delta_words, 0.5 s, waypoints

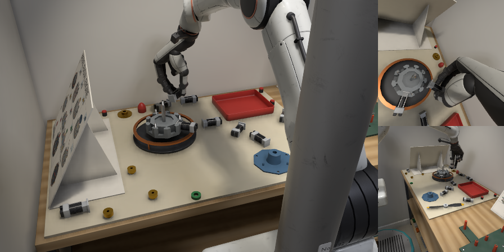R -49 491 1046, 20 98 -6, -81 19 55, 18, tips 22 47 176, 33 86 178, 9 86 178, -14 61 79, -31 59 72. Base. Camera 628, -1 52 86, 100 2 0

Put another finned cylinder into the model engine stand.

R left 8 down 16 near 12 tipnear 1 ccw 8 tipright 1 close 15t502518494i499491497m499491497r500500500l501500500 B500500500
